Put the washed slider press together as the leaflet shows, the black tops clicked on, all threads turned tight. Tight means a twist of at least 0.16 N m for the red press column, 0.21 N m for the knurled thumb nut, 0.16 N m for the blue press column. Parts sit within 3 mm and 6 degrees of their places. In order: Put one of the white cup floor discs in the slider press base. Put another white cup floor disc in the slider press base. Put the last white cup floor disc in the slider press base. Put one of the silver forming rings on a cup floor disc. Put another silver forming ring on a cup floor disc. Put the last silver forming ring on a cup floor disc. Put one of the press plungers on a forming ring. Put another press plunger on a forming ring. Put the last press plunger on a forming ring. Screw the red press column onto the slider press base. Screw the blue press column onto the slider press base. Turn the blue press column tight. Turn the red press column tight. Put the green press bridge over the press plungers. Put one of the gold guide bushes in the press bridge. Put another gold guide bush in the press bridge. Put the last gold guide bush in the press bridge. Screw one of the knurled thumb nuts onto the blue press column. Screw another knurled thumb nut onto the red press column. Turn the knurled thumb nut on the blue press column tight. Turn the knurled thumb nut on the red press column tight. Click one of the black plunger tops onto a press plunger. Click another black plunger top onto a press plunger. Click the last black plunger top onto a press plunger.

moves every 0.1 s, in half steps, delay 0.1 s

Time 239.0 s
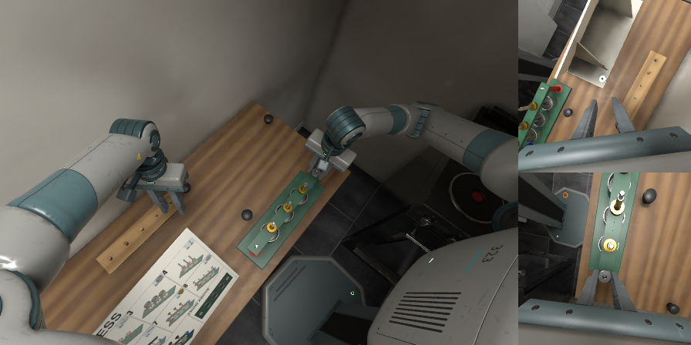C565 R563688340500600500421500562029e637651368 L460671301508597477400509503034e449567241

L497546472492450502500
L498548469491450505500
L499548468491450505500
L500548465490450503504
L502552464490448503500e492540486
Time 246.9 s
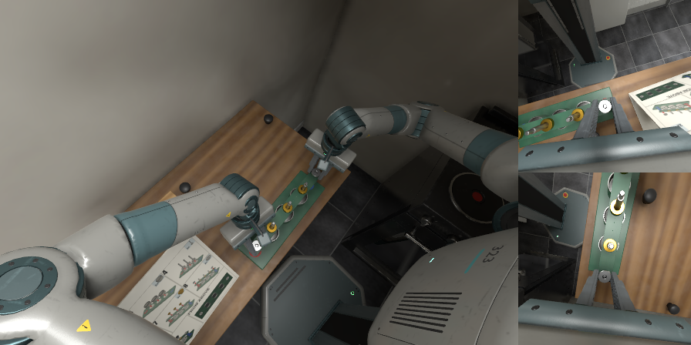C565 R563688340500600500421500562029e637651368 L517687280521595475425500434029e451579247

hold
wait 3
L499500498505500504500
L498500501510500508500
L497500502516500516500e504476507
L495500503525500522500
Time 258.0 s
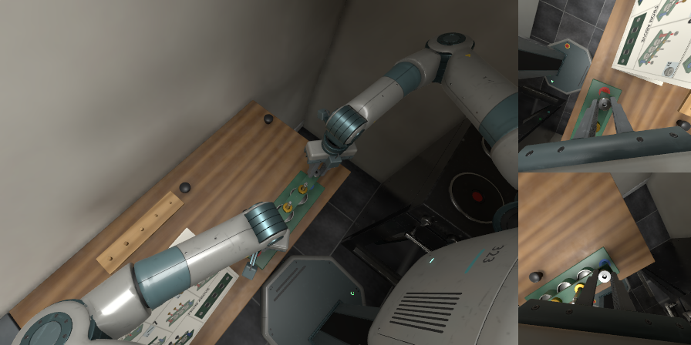C565 R563688340499600499600501507029e633612388 L516688282500600500403500525029e448608234

R502498499499644498500 L501500497500646500500e498450520
R502498499499644498500 L501500497500646500500
R502498499501644497500 L502500496500646500500
R502498499501646497500 L502500496500646500500e502448522
R502498499501646497500 L502500496500646500500
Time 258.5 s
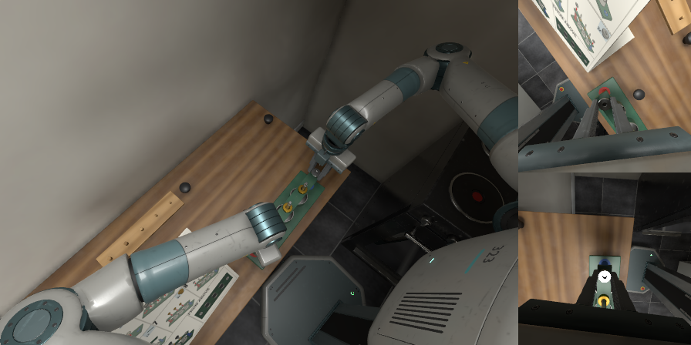C565 R563688340499600499562500422029e635617386 L516689282500600501466499594029e447599237

R503498498500646500500 L502500496500646500500
R503498498500646500500 L502500496500646500500
R503498498500646500500e505530488 L502500496500646500500e508452525
R503498498499646498500 L502500496500646500500
R502498496499646498500 L502500496500646500500
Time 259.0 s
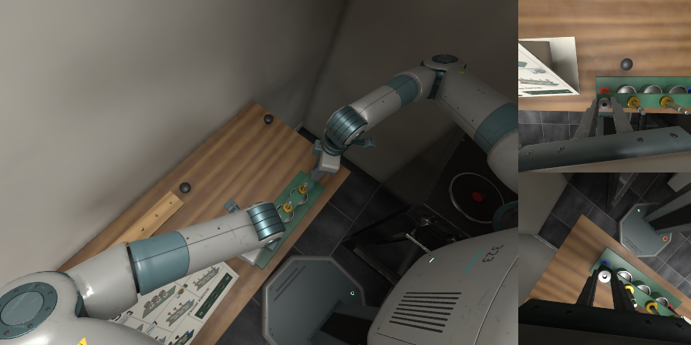C565 R563688340499600500470500405029e636624384 L516689282501600500559499580029e448589241

R502498496499646498500 L501500495500644500500e515450529
R502498496499646498500 L501500495500644500500
R502498496500644500500 L501500495500646500500
R502498496500644500500e501534483 L501500495500646500500e519446533
R502498496500644500500 L501500495500646500500
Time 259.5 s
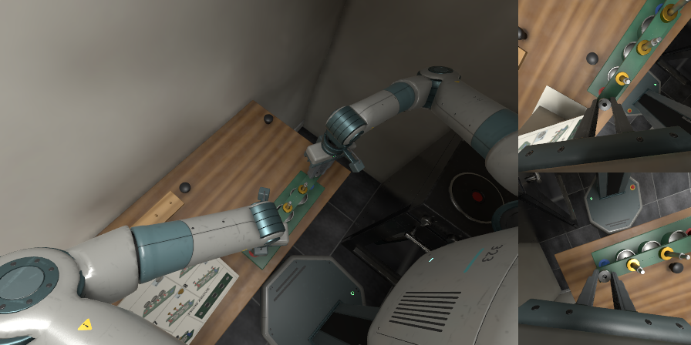C565 R563688340500600500404500471029e637631381 L516689282501600500600499496029e450579247

R502498496499644498500 L501500495500644500500
R502498496499626498500 L501500495501626502500
R501498497499600498500 L501500495500600500500e520464525
R501498497500578500500 L500500496500578500500
R501498497500566500500 L500500496500566500500e523464526
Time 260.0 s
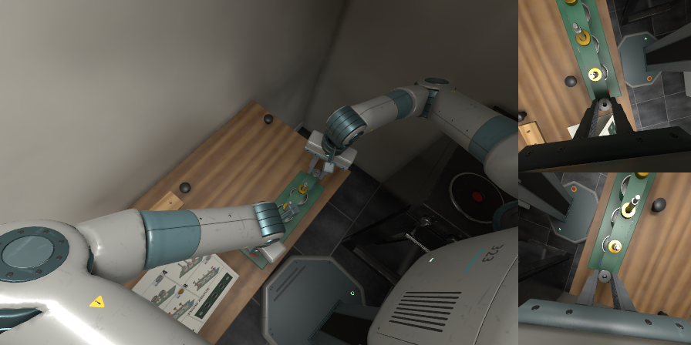C565 R563689340500600500415500553029e638638377 L516689282501600500563499422029e454570253

R501498497500560500500 L501500495500560500500e551424554
R501498497499544498500 L500500496501544502500e559420560
hold
L500498496499510503500
hold
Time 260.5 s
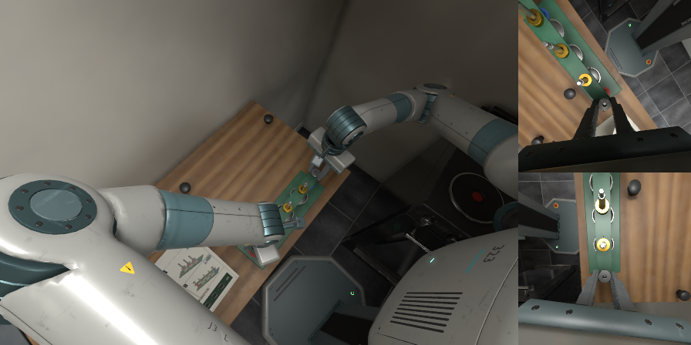C565 R563689340500600500436500577029e638641375 L516689282500600500535500406029e462559261

hold
hold
R501498497502500499511 L500498496500498500511
hold
hold
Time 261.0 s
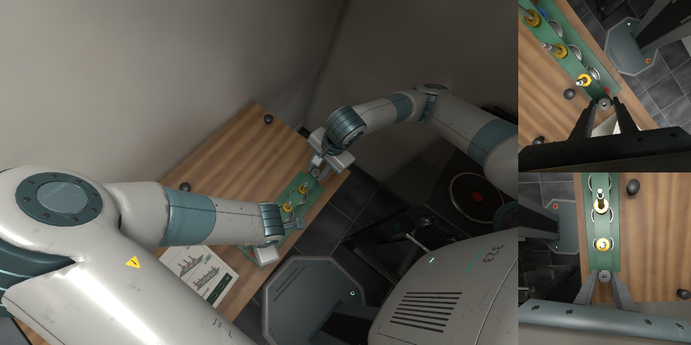C565 R563689340500600500437500577040e638641375 L516689282500600500535500406040e463558262

L501500497500500500500
R501498497500494500500 L501500497500496500500
R501498497500458500500 L501500497500460500500
R501498497500414500500e498470520 L502498499500414500500e462550464
R501498497500376500500 L503498498500376500500e433600430
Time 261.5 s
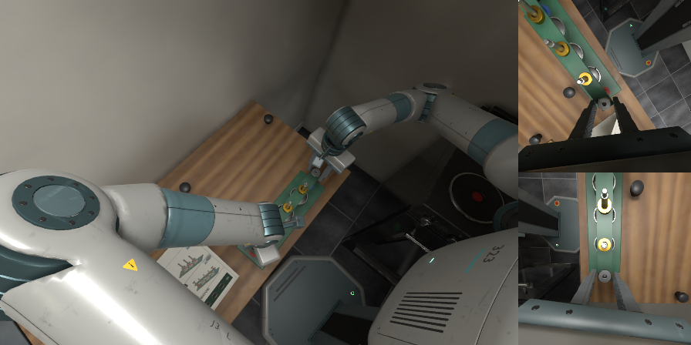C565 R563688340500600500430500571040e637641375 L516689282500600500543500410040e463558261

R501498497500356500500 L501500497500356500500e431614422
R500498496500350500500 L497500495500350500500
R501498497500348500500 L497500495500348500500
R502498499500348500500 L501498497500346500500
R502498499498346501500 L502498499500346500500e482560466
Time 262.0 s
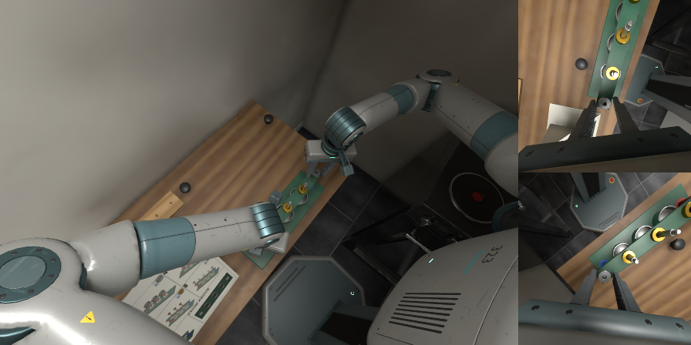C565 R563689340500600500401500484040e637633380 L516689281501600500599499483040e452576249

R501498497498346501500 L502498499500346500500
R501498497498346501500 L499500498500346500500
R501498497500346500500e494460517 L501500497500346500500e486552473
R501498497501346502500 L501500497500346500500
R499498498501346502500 L501498497501348502500
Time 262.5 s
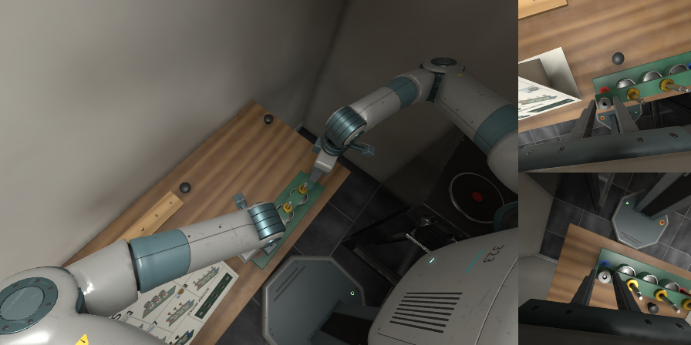C565 R563689340500600500463500407040e636626383 L516689282501600500565500576040e448587243

R501498497500348500500 L501500497500348500500e495550475
R501498497500348500500 L501500497500348500500
R501498497500348500500e492464514 L501500497500346500500
R501498497498346501500 L501498497500346500500
R501498497500346500500 L501498497501346502500
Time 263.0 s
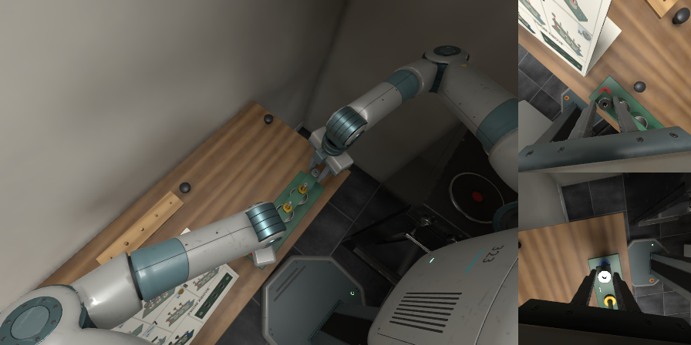C565 R563689340499600500560500420040e635619386 L516689281500600500469500595040e447597238

R502498499500346500500 L502498499501346502500e499548479
R502498499500346500500 L502500499501346502500
R501498497500346500500e487466510 L502500499500346500500
R501498497500346500500 L501500497500346500500
R501498497500346500500 L501498497500346500500e505544481
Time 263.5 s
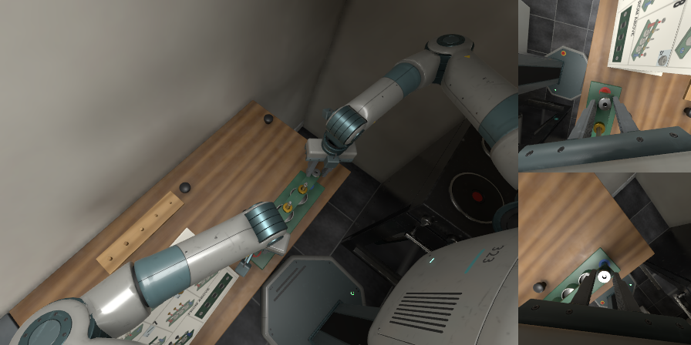C565 R563689340500600499599500511040e633613388 L516689282500600500402500522040e448607234

R501498497500348500500 L501498497501348502500
R501498497500352500500 L501498497501350502500
R503498498500354500500e485466506 L501500497501354502500e506534487
R502498499500354500500 L501500497500354500500
R502498499500354500500 L501500497500354500500e507528489
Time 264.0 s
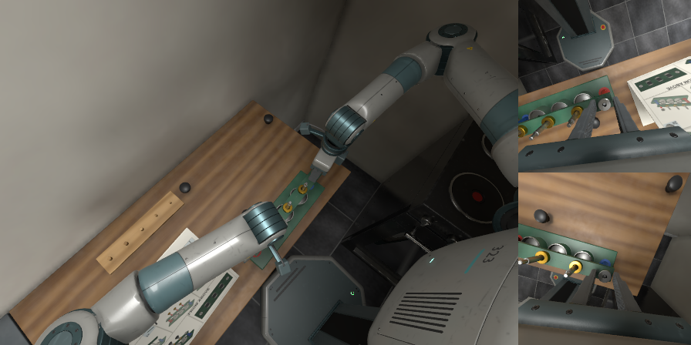C565 R563689340500600499544500590040e631607389 L516689281500600500429500429040e449616230

R501498497500382500500 L501498497500382500500
R501498497500426500500 L501498497500426500500
hold
R502498499500488500460 L502500499500488500460
hold
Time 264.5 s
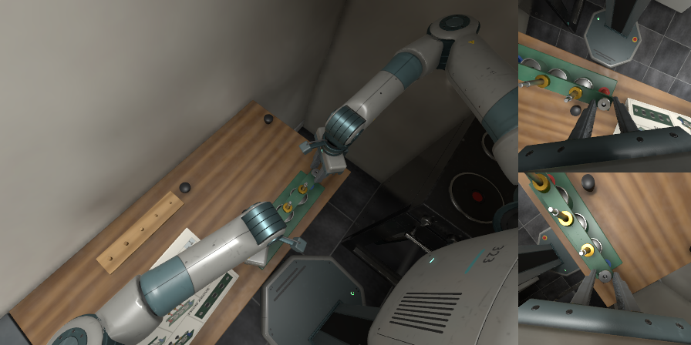C565 R563689340501600499485501599040e629602390 L516689281500600500483500402040e450620228

hold
L500498496
R501498497500502500500 L500498496500502500500
R501498497500532500500 L500498496500534500500
R501498497500576500500 L500498496498578501500
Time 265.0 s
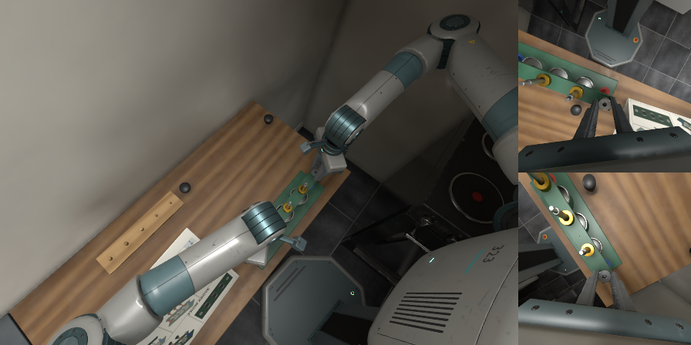C565 R563689340500600499484501599029e629602390 L516689282500600500483500401029e450621228

R501498497500616500500 L500498496501618502500e491458517
R501498497500640500500 L500498496501640502500
R501498497502648499500e509530495 L501498497500648500500
R501498497502650499500 L501498497500650500500
R501498497502650499500 L501498497500652500500
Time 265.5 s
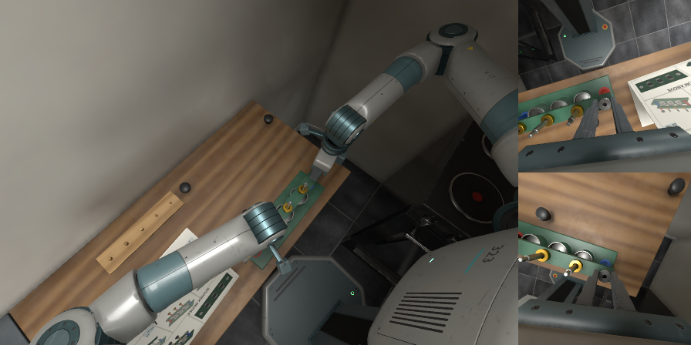C565 R563689340500600499558501581029e631607389 L516689282500600500419500442029e448614231

R501498497500652500500e509528495 L501498497500652500500e495448519
R501498497499652498500 L501498497500652500500
R502498499499652498500 L501498497500652500500
R502498499499652498500 L501498497500652500500e498450520
R502498499500652500500 L501498497500652500500
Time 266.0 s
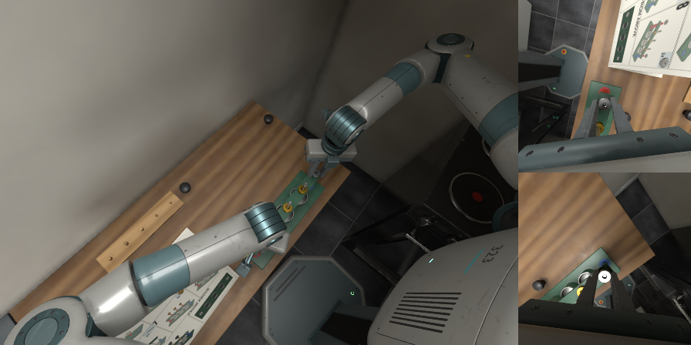C565 R563689340500600499600500493029e633612388 L516689282500600500408500539029e447605235

R502498499502652499500 L501498497500652500500e499444522
R502498499501652497500 L501498497500652500500
R502498499499652498500e504528491 L502498496500652500500e504446523
R502498499499652498500 L502498496500652500500
R503498498500650500500 L502498496500652500500e505446525
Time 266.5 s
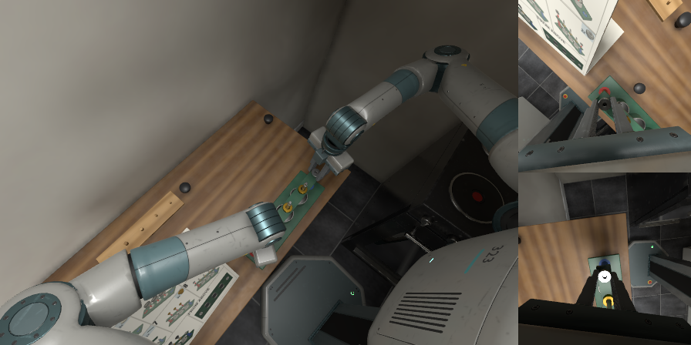C565 R563689340499600500547500412029e635619386 L516689282500600500485500599029e447595239

R503498498500650500500 L502498496500652500500
R503498498499650498500 L502498496500652500500e510446529
R503498498499652498500 L502498496500652500500
R502498496499652498500 L502498496500650500500e513442530
R502498496499652498500 L501498495500652500500
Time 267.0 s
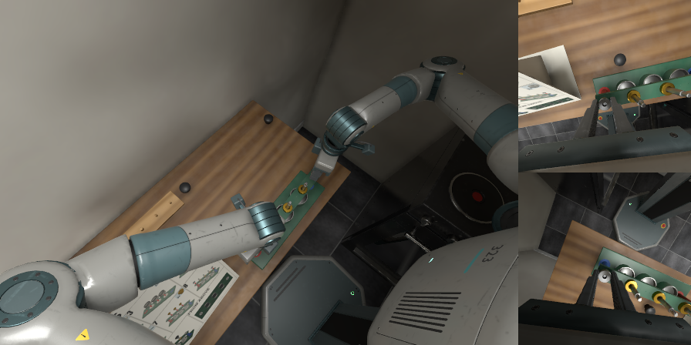C565 R563689340499600500450500413029e636625383 L516689282501600500576500565029e449585244

R502498496500652500500e501534486 L501498495500652500500e518442534
R502498496500652500500 L501498495500652500500
R502498496500652500500 L501498495500652500500e523442535
R502498496499652498500 L501498495500652500500
R502498496499652498500 L501498495500652500500e530440538
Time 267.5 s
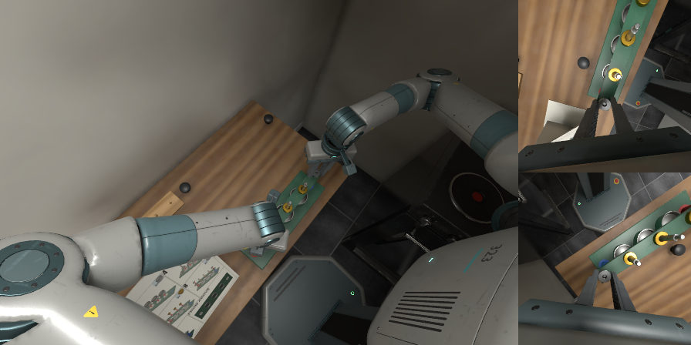C565 R563689340500600500400500497029e637633380 L516689282501600500595499470029e452575250

R502498496499650498500 L501498495500650500500
R501498497500618500500 L500498496500618500500
R501498497500574500500 L500498496500576500500
hold
hold
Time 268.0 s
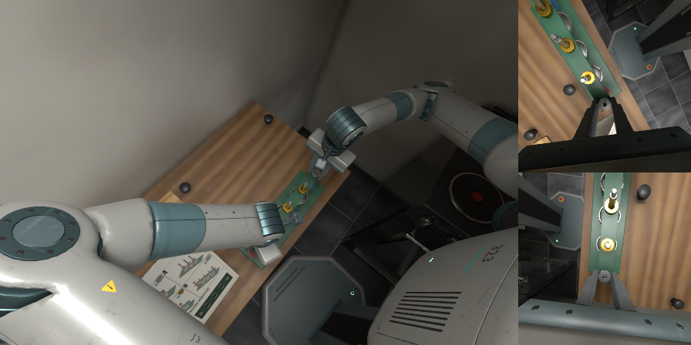C565 R563689340500600500428500570029e638640376 L516689282501600500544499410029e457565256

hold
hold
R501498497500502500511 L500498496500498500511
hold
L501498497
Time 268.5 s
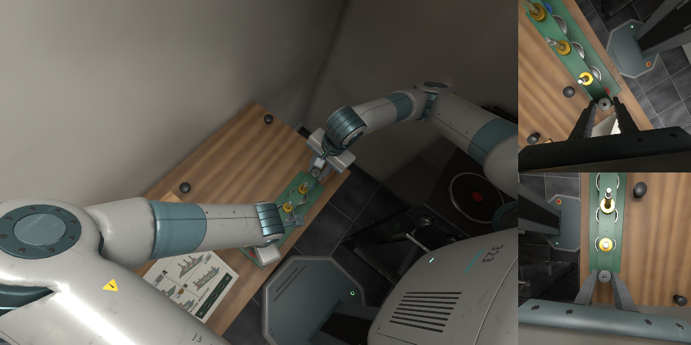C565 R563689340500600500431500572040e638640376 L516689281501600499541499409040e458565257

hold
R501498497500498500500
R501498497502466499500 L502500499501470502500e496508498
R501498497502422499500 L501500497501430502500
R501498497500382500500 L501500497500392500500
R501498497500360500500e495456524 L501498497500372500500e459576450
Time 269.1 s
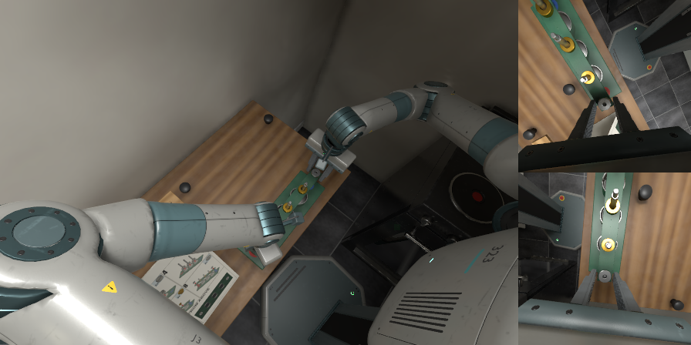C565 R563689340500600500422500562040e637639376 L516689282500600500552500415040e457566256

R501498497500350500500 L500498496500364500500
R501496497500348500500 L501498497500362500500
R501496497500346500500 L501500497500362500500
R501498497500346500500 L501500497500362500500
R501498497498346501500e495458519 L501500497500360500500e484552470
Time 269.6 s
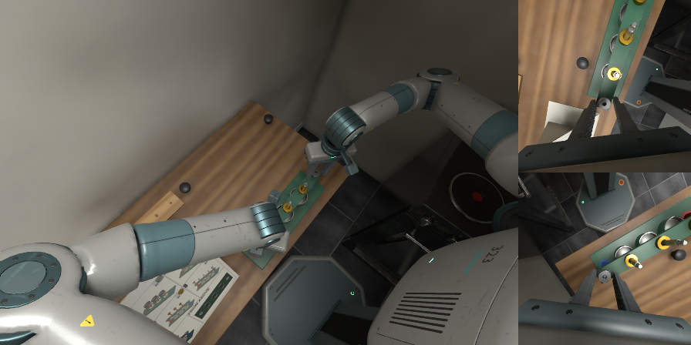C565 R563689340500600500405500470040e637631381 L516689282500600500599500487040e451579248

R501498497498348501500 L501498497500360500500
R501498497498348501500 L501498497500360500500
R502498499501348502500 L501498497500360500500e491548473
R501498497501346502500 L501500497501360502500
R501498497501346502500 L501500497501360502500
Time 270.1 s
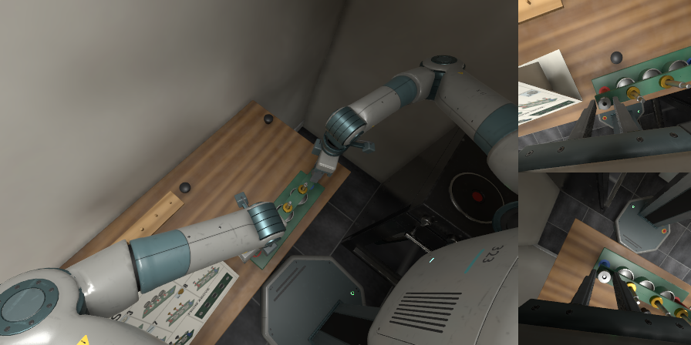C565 R563689340500600500476500403040e636624384 L516689281501600500570500572040e448589242

R501498497500346500500 L502500499501362502500e495546480
R501498497500346500500e489462513 L502498499500362500500
R500498500500346500500 L499498498500362500500
R501498497500346500500 L501500497500360500500
R501498497500348500500 L501500497501360502500e498548478
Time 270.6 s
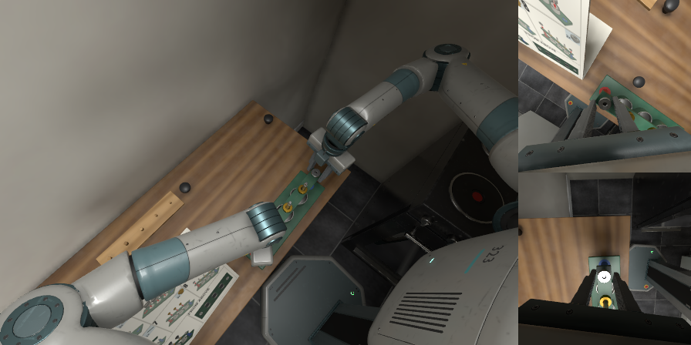C565 R563689340499600500571501430040e634617386 L516689282500600500484500599040e447598238

R501498497500348500500 L501500497501360502500
R502498499500346500500 L501498497501360502500e500542481
R502498499500346500500 L502498499502360499500
R502498499500346500500e486466508 L502498499502360499500
R501498497500346500500 L501500497500362500500
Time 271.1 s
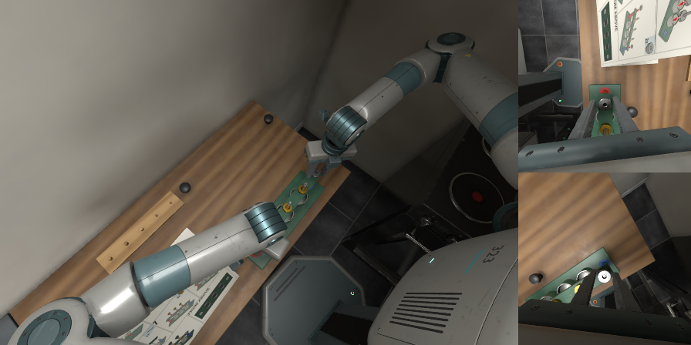C565 R563689340499600499597501525040e633611388 L516689282500600500411500545040e447607234

R501498497500346500500 L501498497501362502500e507544484
R501498497500346500500 L501500497501362502500
R501498497500348500500e481464507 L501498497501360502500e506528490
R501498497500348500500 L501500497500362500500
R501498497500380500500 L501498497500390500500e503516493
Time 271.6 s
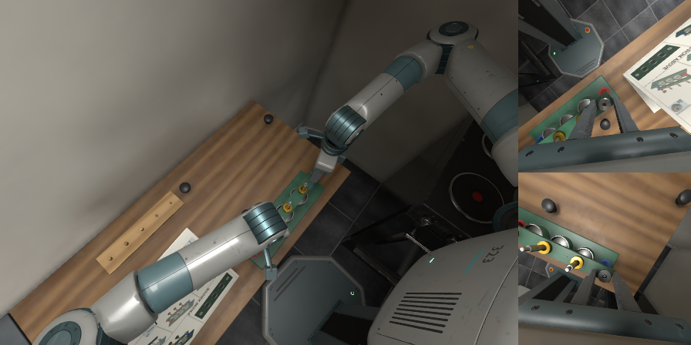C565 R563689340500600499529501596040e630605389 L516689281500600500410500456040e449616230

R502498499500424500500 L501500497500430500500
hold
R502498499500488500460 L502498499500488500460
L502498499
hold
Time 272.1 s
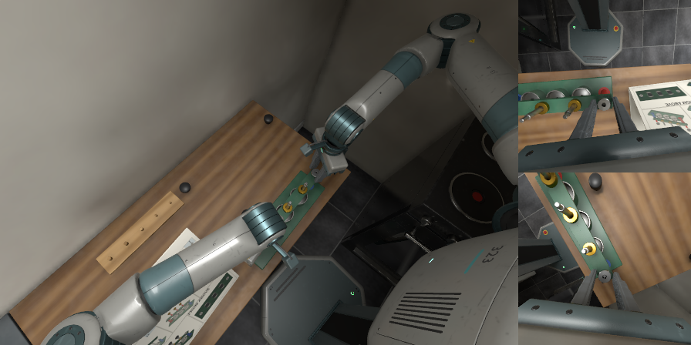C565 R563689340500600499476501597029e629601390 L516689282500600500442500418029e449618230

hold
L500498496498502501500
R502498496500532500500 L501498497498530501500
R502498496502578499500 L500498496500570500500
R502498496502618499500 L501498497500606500500e492460514
R501498497502642499500 L501498497500626500500
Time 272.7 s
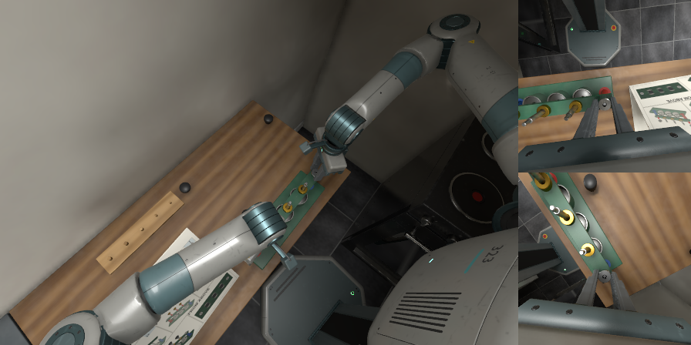C565 R563689340500600499489501599029e629602390 L516689282500600500433500426029e449618230

R501498497500650500500e510528494 L501498497500634500500
R501498497500652500500 L501498497500638500500
R501498497500652500500 L501498497501638502500
R501498497500654500500 L501498497501638502500e495454519
R501498497500654500500 L501498497500638500500
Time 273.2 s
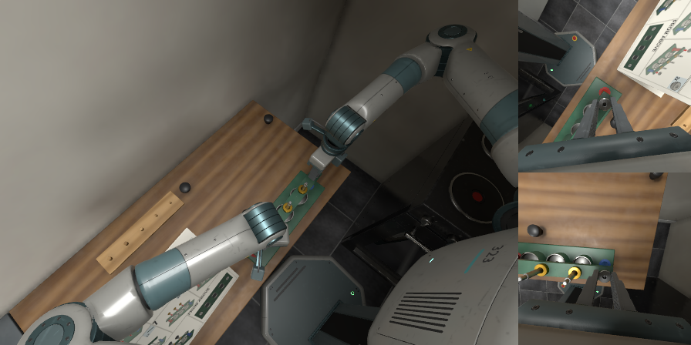C565 R563689340500600499576501565029e631608389 L516689282500600500400500504029e448609233

R501498497499654498500e509530492 L501498497500638500500
R501498497499654498500 L501498497500638500500
R501498497499654498500 L501498497500638500500e501452521
R501498497500654500500 L501498497500638500500
R502498499500654500500 L502498496500638500500e503450524
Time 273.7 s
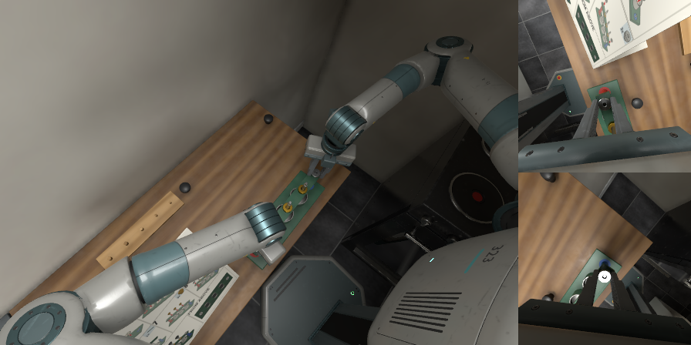C565 R563689340500600499595500469029e634615387 L516689282500600500443500582029e447601236

R502498499500654500500 L502498496500638500500
R502498499499654498500e506530490 L502498496501638502500
R501498497499654498500 L502498496500638500500
R502498496499654498500 L502498496500638500500e508452525
R502498496499654498500 L502498496500638500500
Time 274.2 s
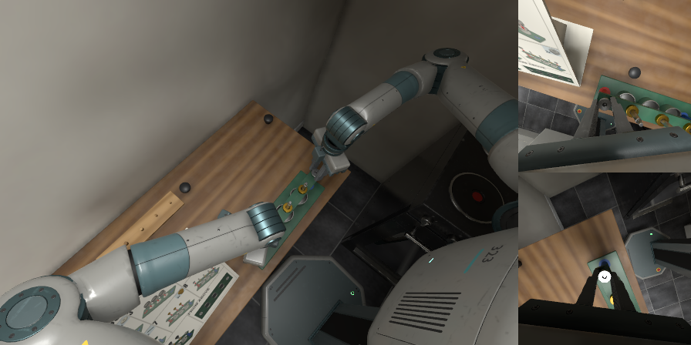C565 R563689340499600500522500402029e636621385 L516689282500600500531500595029e448592241

R502498496500654500500e504528491 L502498496500638500500e511448526
R501498497500654500500 L501498495500636500500
R501498497500654500500 L501498495500638500500e514450527
R501498497499654498500 L501498495500638500500
R502498496500652500500 L501498495500638500500
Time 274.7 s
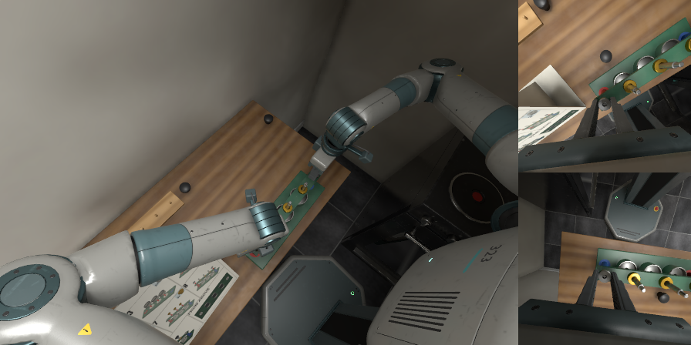C565 R563689340499600500428500431029e636627383 L516689282500600500594500533029e450582246

R502498496500652500500 L501498495500638500500e507478512
R502498496500654500500 L501498495500638500500
R501498497499654498500 L501498495500638500500
R501498497499652498500 L501498495500636500500
R501498497499620498500 L501498495500608500500
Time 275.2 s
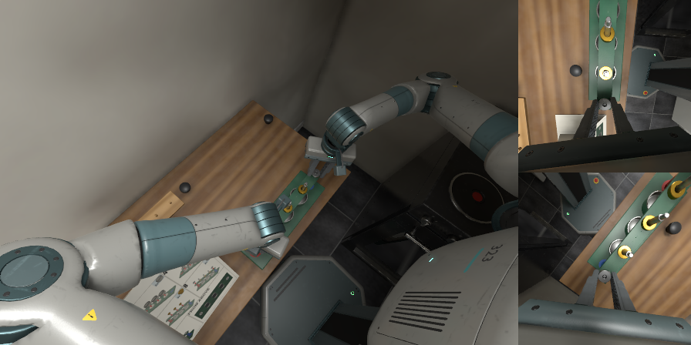C565 R563689340500600500403500526029e637635379 L516689282500600500583500444029e452576250

R501498497500576500500 L500498496500568500500
hold
hold
hold
hold
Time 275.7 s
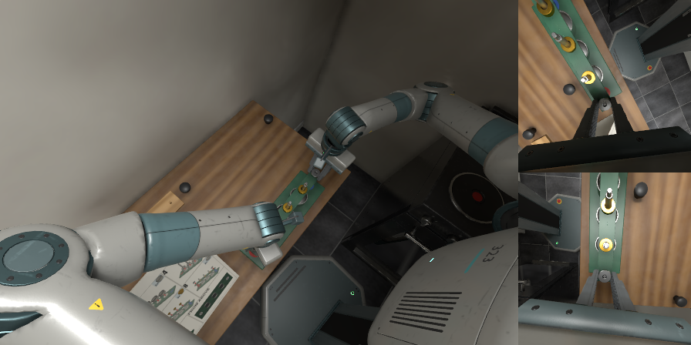C565 R563689340500600500430500571029e638640376 L516689282500600500548500412029e454572252

R501498497500500500511 L500498496500500500511
hold
hold
hold
L502498499500498500500
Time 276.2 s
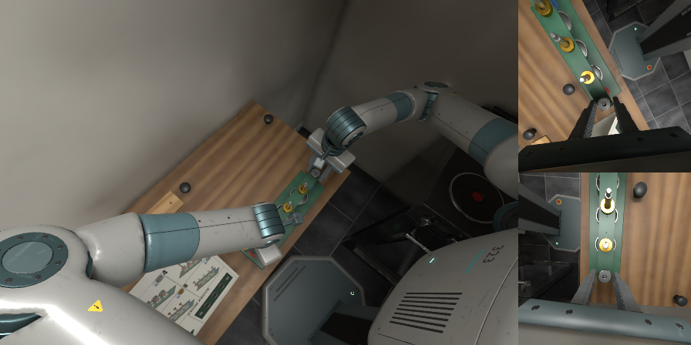C565 R563689340500600500430500572040e638640376 L516689281501600500547500412040e454572252

R501498497502468499500 L502498499500466500500e498506497
R501498497502424499500 L501498497500424500500
R501498497500384500500 L501500497500384500500
R501498497500362500500 L501500497500362500500
R501498497500354500500e497456523 L501500497500354500500e482554469
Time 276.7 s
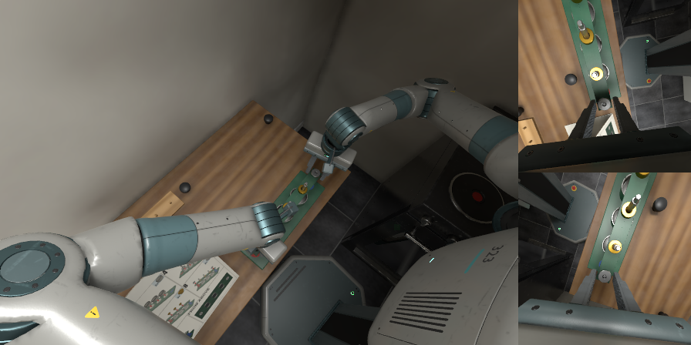C565 R563689340500600500408500540040e637638377 L516689282501600500577499437040e452575250

R501498497500352500500 L501500497500350500500
R502498499500350500500 L501498497500350500500
R502498499500350500500 L501498497500350500500e486552469
R501498497498350501500 L501498497500350500500
R501498497498350501500e497460518 L501500497500350500500
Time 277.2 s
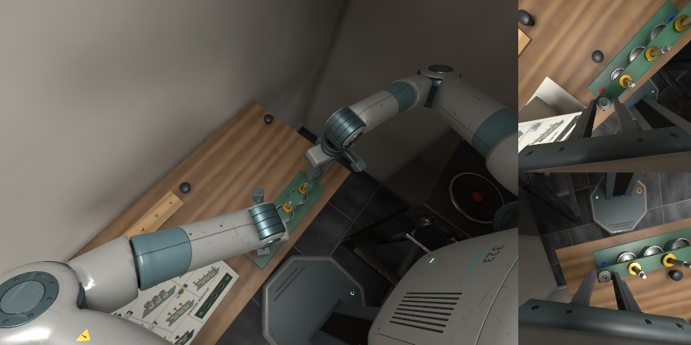C565 R563689340500600500417500445040e636630381 L516689282501600500595499531040e449585244

R501498497498350501500 L501500497500350500500
R502498499501350502500 L501500497500350500500e495550475
R501498497501350502500 L501500497500350500500
R501498497501350502500 L501498497500350500500
R501498497500350500500 L501498497500350500500e498546478
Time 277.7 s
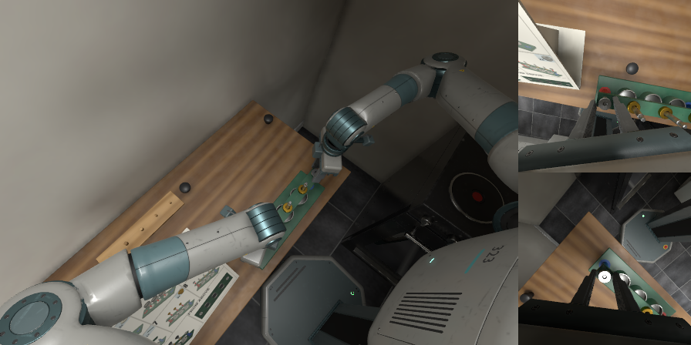C565 R563689340499600500502500400040e636623384 L516689282500600500525500597040e447595239

R501498497500350500500 L501498497500350500500
R501498497500350500500e489462513 L502500499500350500500
R501498497500350500500 L499500498501350502500
R502496499500350500500 L501500497501350502500
R501498497500350500500 L501498497501350502500e505548481
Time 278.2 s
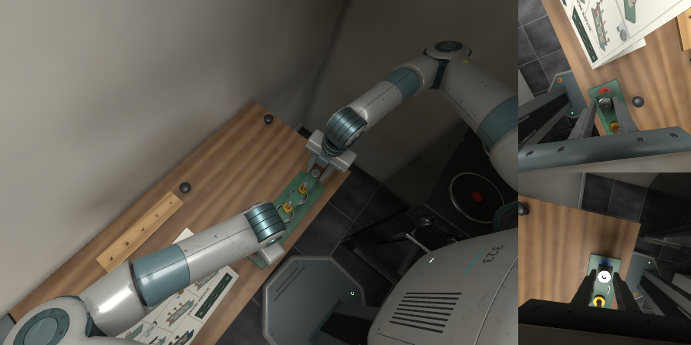C565 R563689340499600500585501448040e634617387 L516689282500600500432500573040e447605235

R502498499500350500500 L502498499500348500500
R501498497500350500500 L502498499500348500500
R502498499500350500500 L501500497500350500500e508546482
R501498497500350500500 L501500497501350502500
R501498497500350500500e484466507 L501500497501350502500
